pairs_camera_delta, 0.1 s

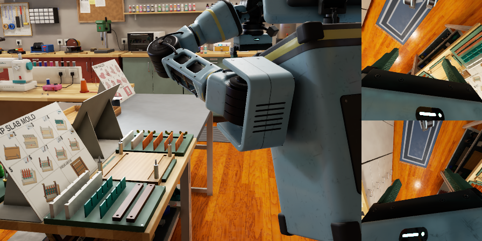R 518 -208 1309, 2 96 26, -95 10 -30, 110. L 224 -148 1223, 2 97 26, -95 10 -30, 110. Base. Camera 555, -2 -96 -26

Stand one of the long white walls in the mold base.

R: position x=-1 y=+0 z=-1 rotation rx=+0.1 ry=+0.0 rz=+0.0 | L: position x=-1 y=+0 z=-1 | base forward=+31 left=-17 turn_left=+3.4
